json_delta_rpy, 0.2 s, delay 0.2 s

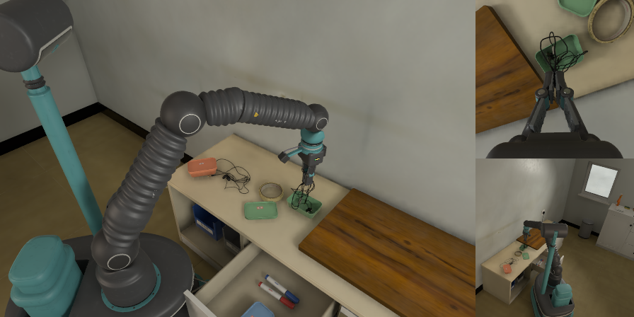R 625 228 544, 0 0 -100, -35 94 0, 2. Camera 399 -596 1282, 0 79 -61, 100 -4 -4

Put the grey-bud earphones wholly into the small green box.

{"arm": {"position": {"x": 1.5, "y": 0.4, "z": -2.8}, "rotation": {"roll": 0.0, "pitch": 0.0, "yaw": -7.8}, "grip": 0.00}}
